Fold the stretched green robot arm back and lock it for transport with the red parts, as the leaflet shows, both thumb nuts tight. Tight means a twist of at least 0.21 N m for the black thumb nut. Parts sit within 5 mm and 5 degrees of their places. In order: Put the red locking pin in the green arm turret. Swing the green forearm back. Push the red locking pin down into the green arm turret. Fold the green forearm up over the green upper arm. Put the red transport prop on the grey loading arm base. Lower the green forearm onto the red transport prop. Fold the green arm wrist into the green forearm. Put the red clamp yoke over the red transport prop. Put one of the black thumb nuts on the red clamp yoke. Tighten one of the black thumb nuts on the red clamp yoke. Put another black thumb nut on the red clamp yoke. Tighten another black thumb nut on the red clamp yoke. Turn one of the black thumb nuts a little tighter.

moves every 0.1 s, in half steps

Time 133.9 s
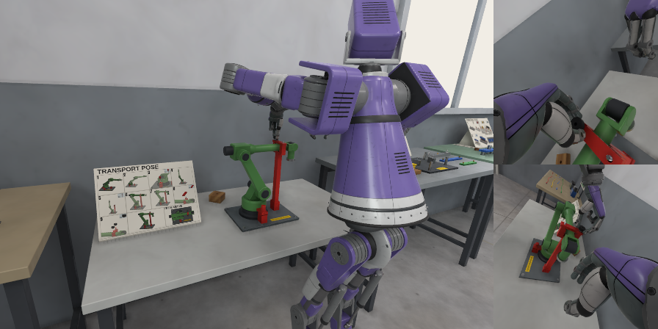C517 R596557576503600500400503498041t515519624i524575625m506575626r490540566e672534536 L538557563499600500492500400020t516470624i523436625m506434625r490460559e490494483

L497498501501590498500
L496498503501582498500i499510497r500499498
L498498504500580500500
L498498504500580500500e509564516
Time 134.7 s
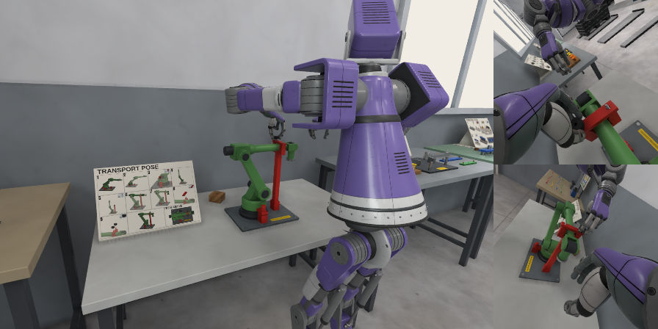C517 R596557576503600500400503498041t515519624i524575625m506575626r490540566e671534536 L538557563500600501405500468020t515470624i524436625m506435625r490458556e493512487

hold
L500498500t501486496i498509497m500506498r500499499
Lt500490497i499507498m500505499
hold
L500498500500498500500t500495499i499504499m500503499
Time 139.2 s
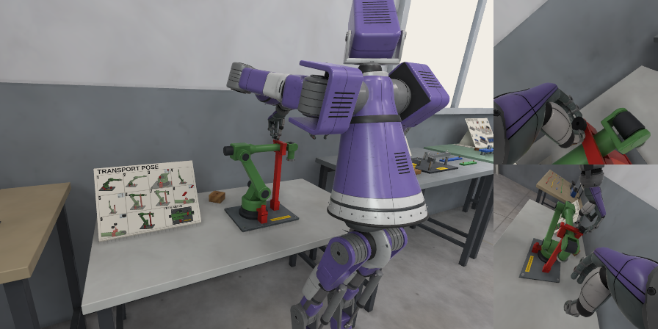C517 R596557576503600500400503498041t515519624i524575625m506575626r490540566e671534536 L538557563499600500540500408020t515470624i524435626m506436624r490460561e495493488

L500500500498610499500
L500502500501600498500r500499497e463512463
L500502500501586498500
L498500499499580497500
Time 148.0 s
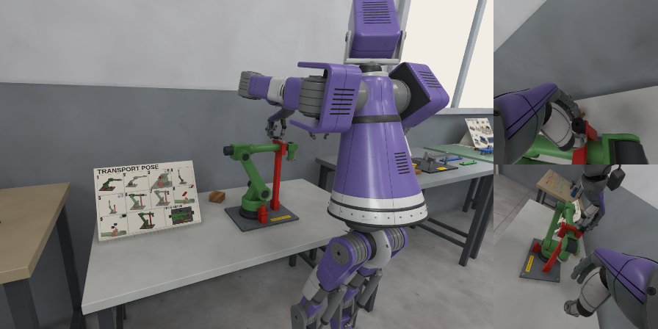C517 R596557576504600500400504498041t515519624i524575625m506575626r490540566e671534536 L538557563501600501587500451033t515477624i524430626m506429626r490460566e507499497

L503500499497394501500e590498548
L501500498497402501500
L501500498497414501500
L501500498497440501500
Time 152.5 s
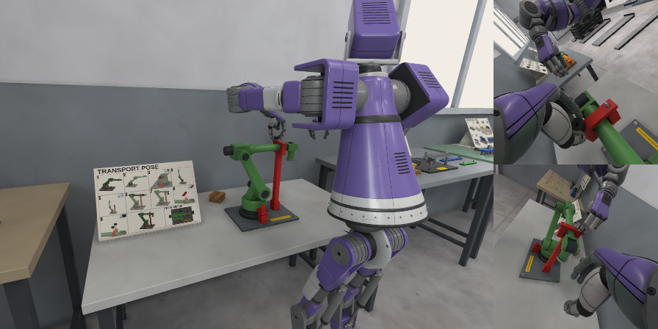C517 R596557576503600500400503498041t515519624i524575625m506575626r490540566e671534536 L538557563500600501405500468022t515473625i524436626m506436625r490457556e494511488

L498500499498466499500t500501500i500498500m500498500
L498500499500444500500t500502500i500497500m500497500e469482465
L500500500500424500500t500505500i500494500m500495500r500501503
L501498498503416499500t500503500r500502506
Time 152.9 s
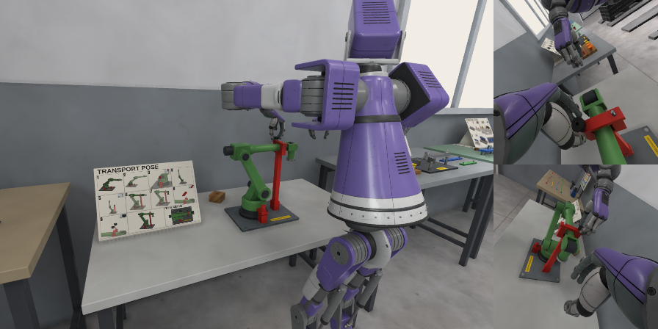C517 R596557576503600500400503498041t515519624i524575625m506575626r490540566e671533536 L538557563499600500424499435029t515476625i524432626m506432625r490457556e489507482

L501502498501416498500i499497500m500497500r500503507
L503498499501414498500r500501506
L503498499500412500500r500500504
L502500501500406500500
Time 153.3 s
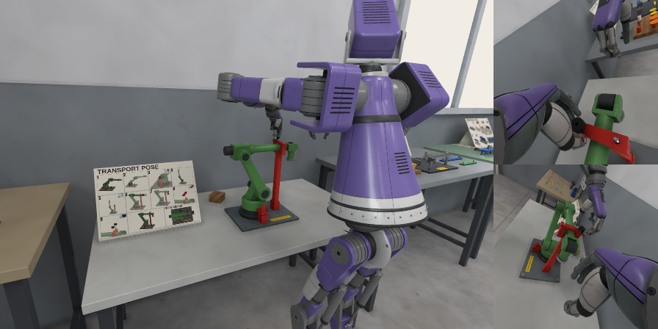C517 R596557576503600500400503498041t515519624i524575625m506575626r490540566e671534536 L538557563499600500475500403033t515477624i523429626m506429625r490460564e487501480

L501500503500396500500
L501500503500386500500r500500501
L502498501500382500500
L502500501500384500500e576498567
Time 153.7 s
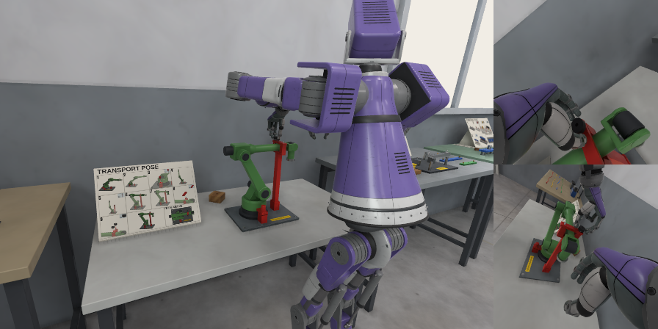C517 R596557576503600500400503498041t515519624i524575625m506575626r490540566e671534536 L538557563501600500549500413033t515477625i523429626m506429625r490460566e495500489

L502500501499382502500
L500500500499386502500
L503502499497390501500e592492553
L503502499497396501500e596470546
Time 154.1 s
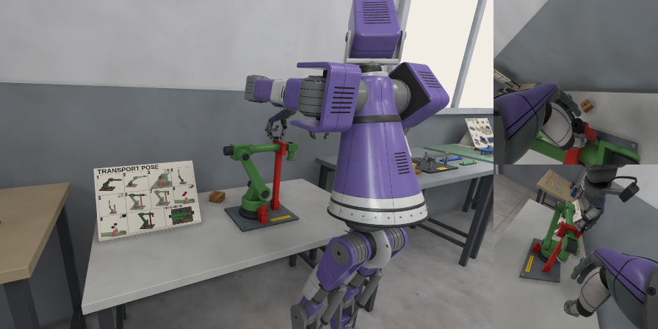C517 R596557576503600500400503498041t515519624i524575625m506575626r490540566e671534536 L538557563501600500597499475033t515477625i523429626m506429625r490460566e512501501

L502498501499404502500
L501498498499420502500
L501502498498456499500
L498500499498484499500
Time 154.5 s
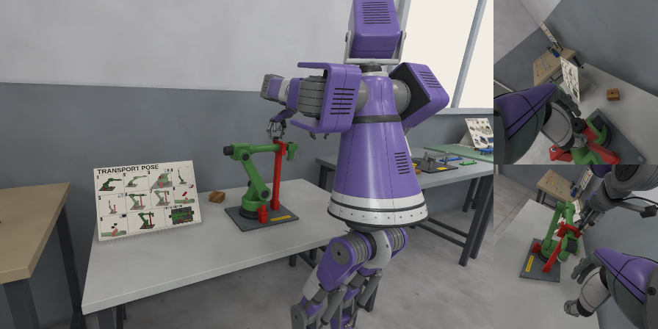C517 R596557576503600500400503498041t515519624i524575625m506575626r490540566e671534536 L539557563500600500596500528033t515477625i523429626m506429625r490460566e526500506

hold
hold
L502502501500504500500t500496500i500505499m500503500
L502500501500506500500t500494500i500507499m500505500
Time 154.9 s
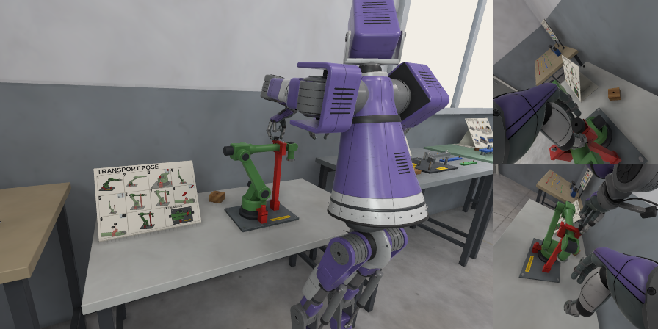C517 R596557576503600500400503498041t515519624i524575625m506575626r490540566e671534536 L538557563500600500596500530032t515477625i523430626m506430625r490460566e526501506

L500500500500512500500i500506500
L498500499500522500500t500495500i500504500m500505500
L500500500502544501500t500498500i500500499m500501500e466476487
L500500500500564500500t501491498i500503499m500503499r500500498e455460478
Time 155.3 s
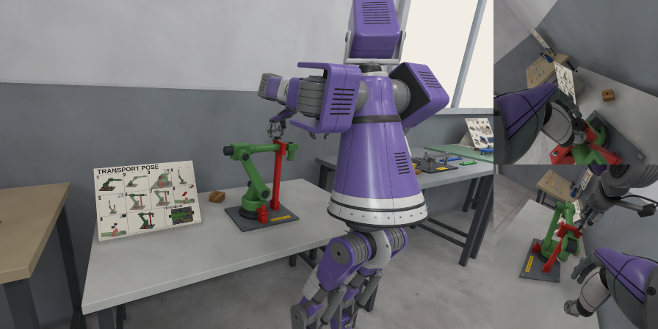C517 R596557576503600500400503498041t515519624i524575625m506575626r490540566e671534536 L538557563500600500598500518023t515473625i524435626m506434626r490460566e522498505

L499500497500582500500t501484495i499506498m500505497r500500497
L499500497500596500500t500483494i499508498m500507497
L498500499500606500500t500483495i499509498m500508497r500500497
L498500499498610499500t499484495r500500497
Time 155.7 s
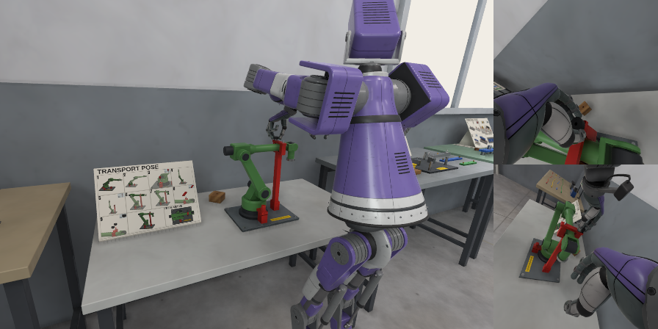C517 R596557576503600500400503498041t515519624i524575625m506575626r490540566e671534536 L539557563499600500586500449021t516470624i524435625m506434625r490459563e508493498

L498498499498614499500
L498500499501616498500r500500497e420502433
L498500499501612498500
L498500499501612498500
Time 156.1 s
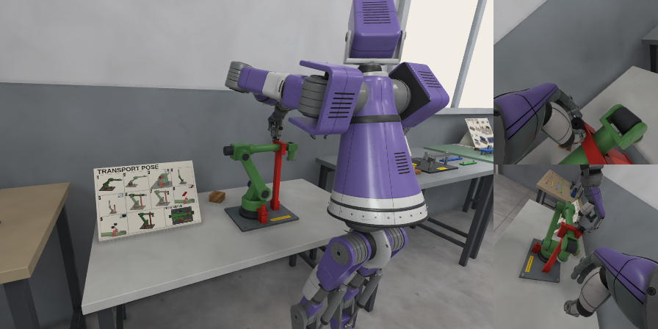C517 R596557576503600500400503498041t515519624i524575625m506575626r490540566e671533536 L538557563499600500522500402020t516470624i524435625m507434625r490459559e493493485

L498500499499600497500m499509497r500499498
L497500501501588498500e478512477
L498500504501580498500
L498498504500578500500r500499499
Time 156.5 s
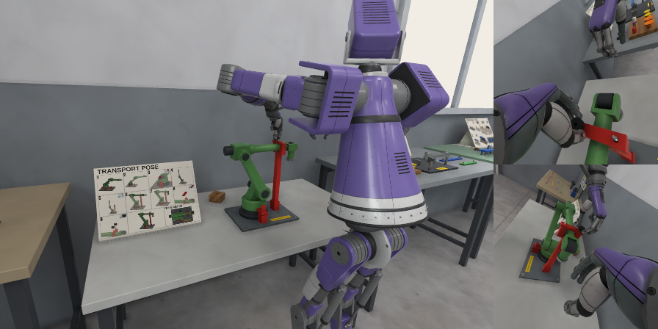C517 R596557576503600500400503498041t515519624i524575625m506575626r490540566e671534536 L538557563499600500457500410020t516470624i524436625m506434625r490458557e487496480

L498498504498580499500e505560512
L499500502501580498500e517572523
L499500502501588498500
L500498500500584500500
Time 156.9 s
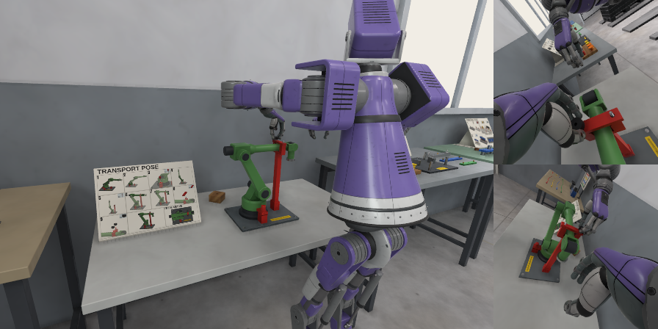C517 R596557576503600500400503498041t515519624i524575625m506575626r490540566e671533536 L538557563500600500415500448020t516470624i524436625m506434625r490458556e490508484

L502500501500554500500
L502498501500520500500
hold
Lt499484495r500499499
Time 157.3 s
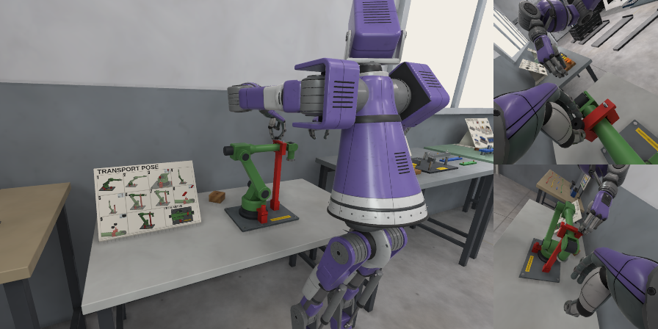C517 R596557576503600500400503498041t515519624i524575625m506575626r490540566e671533536 L538557563500600500404500470020t516470624i524436625m506434625r490458556e495510488

hold
hold
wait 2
L499498502500498500500t499489497i499505498m500506498
L499498502500494500500t500497499i500502499m500502499
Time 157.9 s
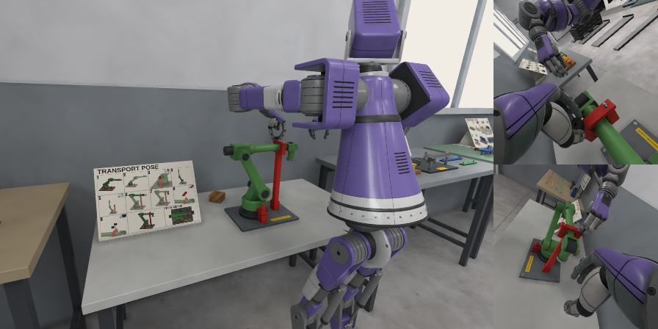C517 R596557576503600500400503498041t515519624i524575625m506575626r490540566e671533536 L538557563500600500405500470020t515470624i524436625m506434625r490457556e495510488

L500498500500486500500t500501500i500499500m500499500
L501498498500474500500t500501500i500498500m500499500
L498498499500450500500t500501500i500498500m500498500
L498500499500430500500t500502500i500497500m500498500e463472463
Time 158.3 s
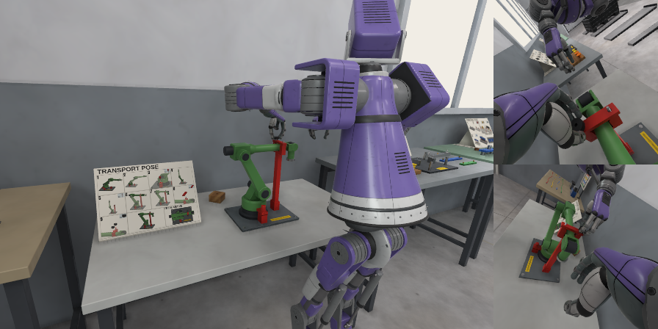C517 R596557576503600500400503498041t515519624i524575625m506575626r490540566e671533536 L538557563500600500413500451024t515472624i524434625m506432625r490457556e491509485

L501500498500420500500t500505500i500496500m500496500r500501502
L503500499500418500500m500497500r500502506
L503500499500416500500r500503507
L501500498500414500500i500499500m501500500r500502506e499474497
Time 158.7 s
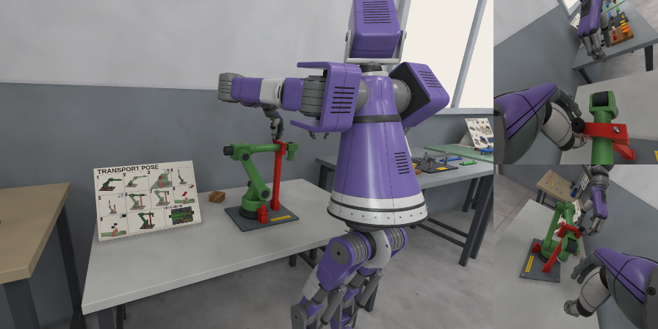C517 R596557576503600500400503498041t515519624i524575625m506575626r490540566e671533536 L538557563499600500454499411033t515477624i524430625m506429625r490459561e487501480

L501500498501412498500r500501505
L502500501501404498500
L501498503500394500500
L501498503500388500500e557490559
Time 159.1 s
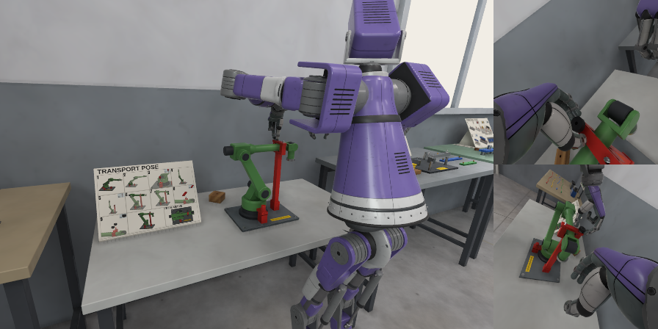C517 R596557576503600500400503498041t515519624i524575625m506575626r490540566e671533536 L538557563500600500520499402033t515477624i524430625m507429625r490460566e491499484

L501500503499384502500
L501500503499384502500
L502500501499382502500e590508565
L501502498499388502500
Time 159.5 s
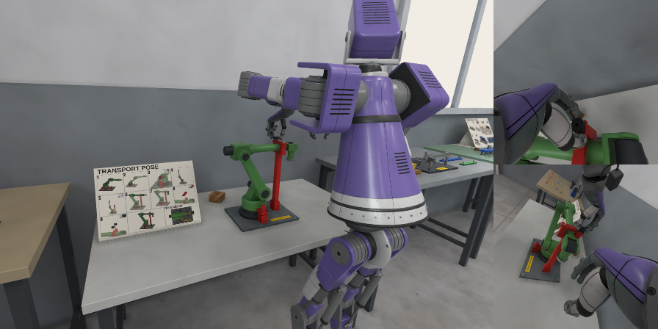C517 R596557576503600500400503498041t515519624i524575625m506575626r490540566e671534536 L538557563501600501586500448033t515477624i524430625m507429625r490460566e506499497

L501500498497392501500e594492549
L503500499497398501500e589490540
L502496501499412502500
L502502496497438501500
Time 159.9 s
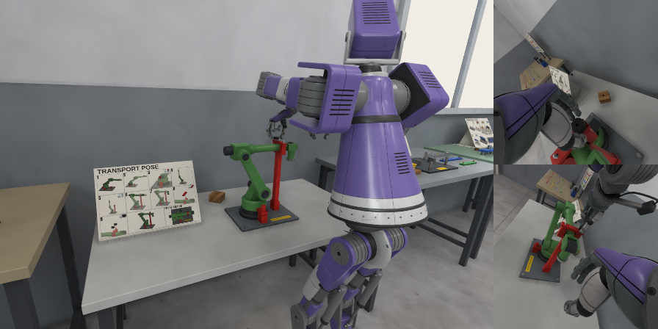C517 R596557576504600500400504498041t515519624i524575625m506575626r490540566e671534537 L538557563500600500598500517033t515477624i524430625m507429625r490460566e523499505

L501500498498470499500
hold
hold
hold
hold
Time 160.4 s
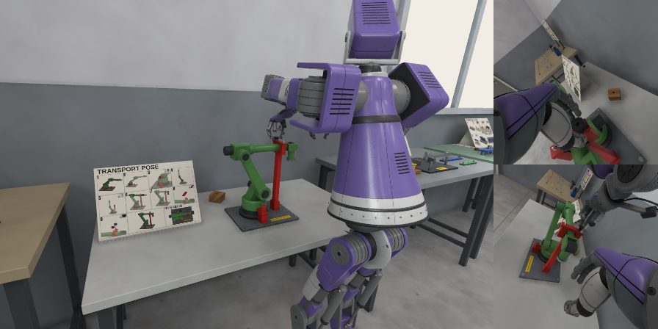C517 R596557576503600500400503498041t515519624i524575625m506575626r490540566e671534537 L539557563500600500595500530033t515477624i524430625m507429625r490460566e526501507

hold
L500502500
hold
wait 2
L500500500500502500500t500497500i499502500m500504500
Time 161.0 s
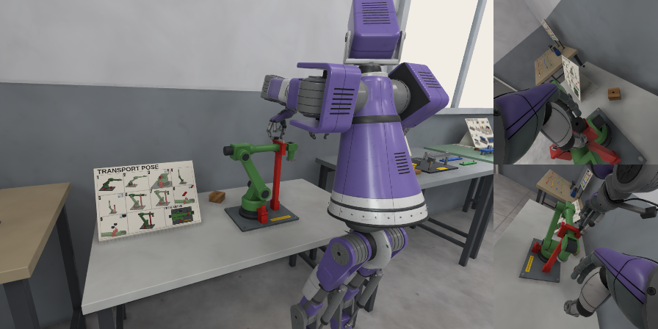C517 R596557576503600500400503498041t515519624i524575625m506575626r490540566e671534537 L539557563500600500595500530033t515477624i524430625m507429625r490460566e526501507

L500500500500506500500t500495500i499504500m500505500
L498500499500512500500m500505500
L498500499500522500500t500496500i500504500m500505500
L500500500502544501500t500496500i500504500m500504500
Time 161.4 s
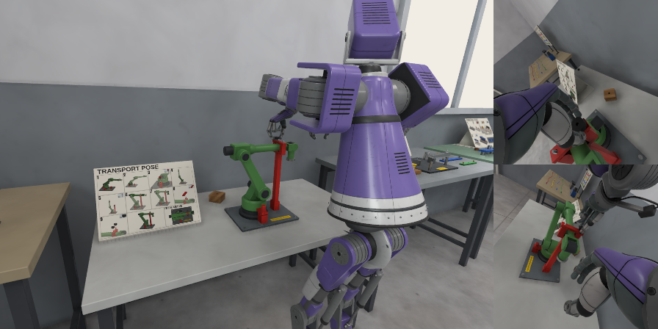C517 R596557576503600500400503498041t515519624i524575625m506575626r490540566e671534537 L538557563500600500598500522024t515473624i523433625m507435626r490460566e524500506

L500500500500564500500t500501500i500499500m500501500e455468478
L499500497500582500500t500494498i500502499m500502498
L499500497500594500500t501487496i499505498m499505497r500500497
L501502498500606500500t501482495i499508498m499507497
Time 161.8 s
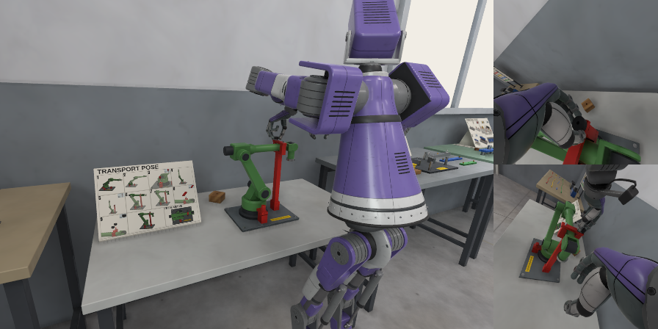C517 R596557576503600500400503498041t515519624i524575625m506575626r490540566e671534536 L538557563499600500591500458020t516470624i523433625m506437624r490460564e512495500

L500500500500612500500t501485496r500500497
L500500500498614499500i499509498r500500497
L500500500498614499500t501487496e424500435
L501500498499614497500i499510497r500500497
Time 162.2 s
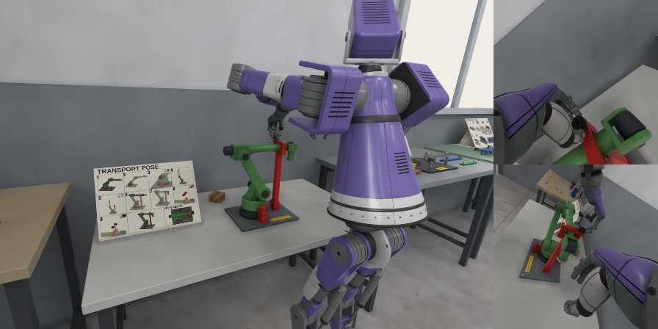C517 R596557576503600500400503498041t515519624i524575625m506575626r490540566e671534536 L538557563499600499541500409019t515469624i523433625m506437625r490460561e496494488

L501500498499612497500r500499497
L501500498499600497500e463510463
L500500500501588498500
L500500500501582498500t500487496r500499498
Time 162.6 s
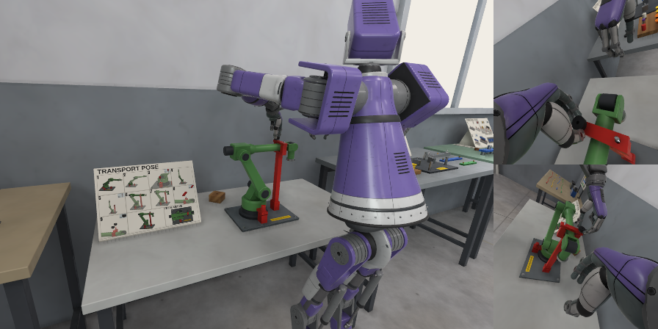C517 R596557576503600500400503498041t515519624i524575625m506575626r490540566e671534536 L538557563499600500464500407019t515469624i524433625m506437625r490459558e487496480

L500500500498580499500
L500500500498582499500
L503500499498584499500r500499499e521566525
L501500498500588500500
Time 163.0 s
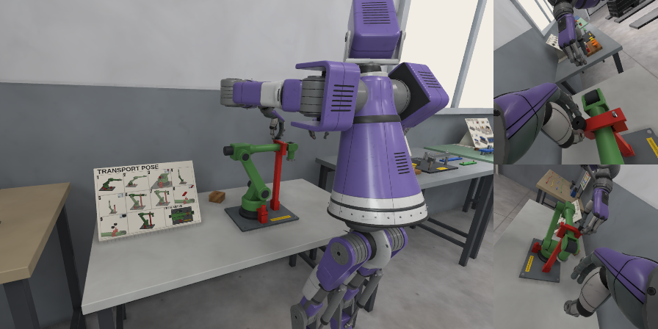C517 R596557576503600500400503498041t515519624i524575625m506575626r490540566e671534536 L538557563499600500418500443019t514469623i524433625m505437625r490458556e489506482

L501500498501582498500
L504500497501550498500
hold
L502500496499504502500
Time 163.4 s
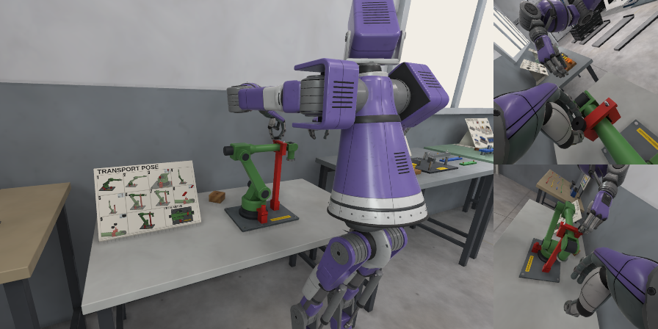C517 R596557576503600500400503498041t515519624i524575625m506575626r490540566e671534536 L538557563501600501405501470019t513470623i523434625m505437625r490457556e494511488

hold
Lt504486496
Lt503491498i499506499m500504499
L501500498499496502500t501498500i500501500m500501500
L501500498499492502500t500501500i500499500m500499500
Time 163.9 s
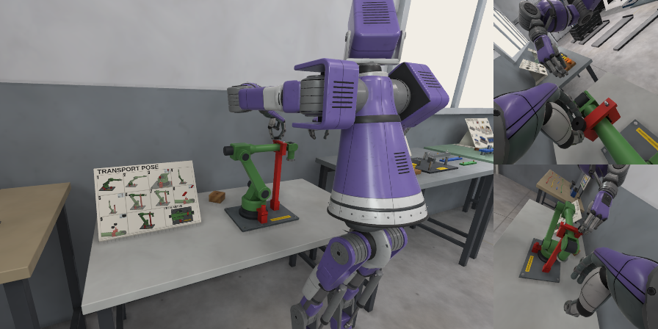C517 R596557576503600500400503498041t515519624i524575625m506575626r490540566e671534536 L538557563500600500405500470020t513471624i523434625m505437625r490457556e495511488

L499500497500482500500t500501500i500498500m500498500
L499500497500468500500t500501500i500498500m500498500
L499500497499444502500t501502500i500497500m500497500
L500500500499426502500t501503500m500497500
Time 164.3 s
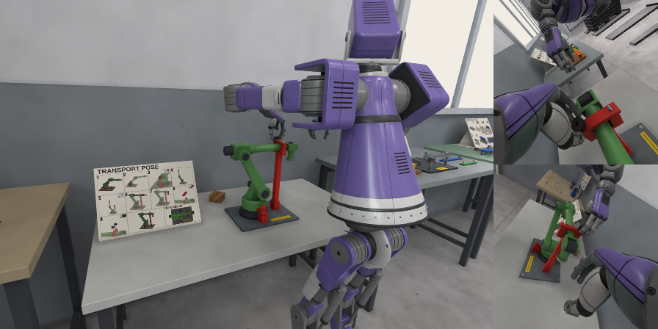C517 R596557576503600500400503498041t515519624i524575625m506575626r490540566e671534536 L538557563500600500414500449025t512473624i523431625m505434625r490457556e491510484

L500500500502416501500i500499500e469460465
L500500500503416499500i500501500m500498500
L501498498501416498500t500501500i500501500m500498500r500501502
L503498499499412497500t501501500r500501504e504478502
